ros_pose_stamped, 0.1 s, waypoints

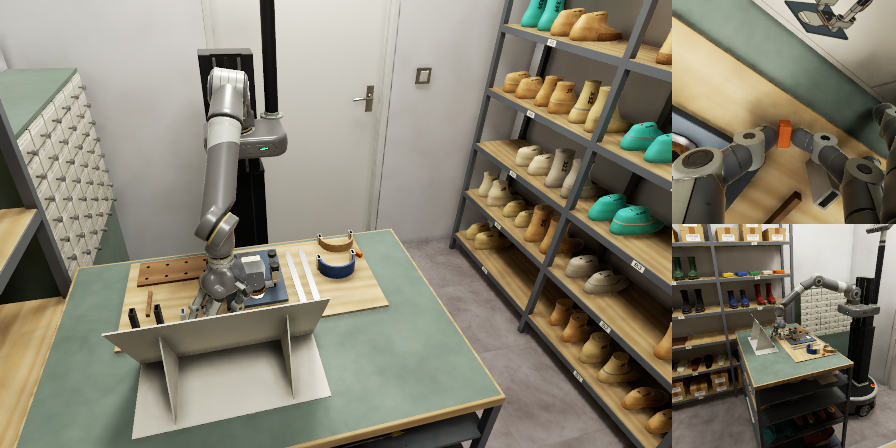R 747 -91 34, 0 0 -100, 52 -85 1, 12, tips 0 -18 176, 30 94 177, 0 17 178, -30 95 176. Base. Camera 1594 -71 858, -80 25 -55, 27 96 4
pose: {position: {x: 0.7472, y: -0.0915, z: 0.0340}, orientation: {x: 0.963, y: 0.271, z: 0.002, w: 0.002}}
gripper: {position: 0.0118}
thumb: {thumb_x: 0.0000, thumb_y: -0.0183, thumb_z: 0.1757}
index: {index_x: 0.0303, index_y: 0.0944, index_z: 0.1766}
middle: {middle_x: 0.0000, middle_y: 0.0168, middle_z: 0.1780}
ring: {ring_x: -0.0303, ring_y: 0.0950, ring_z: 0.1761}
base: {forward: 0.0000, left: 0.0000, turn_left: 0.000}

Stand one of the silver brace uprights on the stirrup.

pose: {position: {x: 0.7472, y: -0.0915, z: 0.0340}, orientation: {x: 0.962, y: 0.273, z: 0.000, w: -0.001}}
gripper: {position: 0.0212}
thumb: {thumb_x: 0.0000, thumb_y: -0.0228, thumb_z: 0.1757}
index: {index_x: 0.0303, index_y: 0.1129, index_z: 0.1661}
middle: {middle_x: 0.0000, middle_y: 0.0208, middle_z: 0.1780}
ring: {ring_x: -0.0303, ring_y: 0.1105, ring_z: 0.1676}
base: {forward: -0.0002, left: 0.0000, turn_left: 0.000}
